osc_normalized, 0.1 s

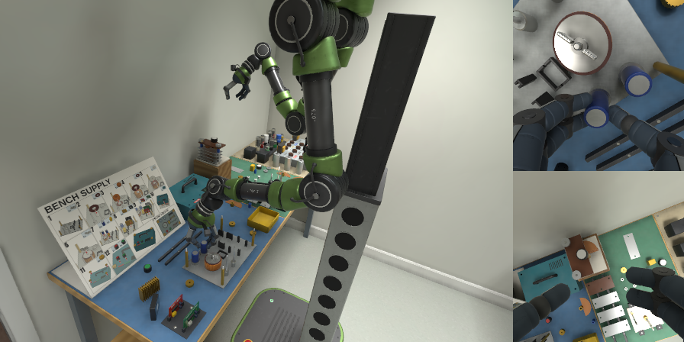R 532 -269 1244, 37 -4 -93, -27 -96 -6, 52, tips 0 -36 132, 12 34 133, -12 34 133. L 326 238 854, -2 -7 -100, 70 71 -7, 14, tips 0 17 144, 12 -15 146, -12 -15 146. Base. Camera -131 866 1556, 36 -81 -46, -89 -45 9

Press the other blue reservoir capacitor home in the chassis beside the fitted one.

[0.000, 0.000, 0.000, 0.000, 0.000, 0.000, 0.16, 0.000, 0.000, 0.000, 0.000, 0.000, 0.000, 0.000, 0.000, 0.000, 0.000, 0.000, 0.000, 0.000, 0.000, 0.000, 1.00, 0.000, 0.000, 0.000, 0.000, 0.000, 0.000, 0.000, 0.000, 0.000, 0.000, 0.000, 0.000]
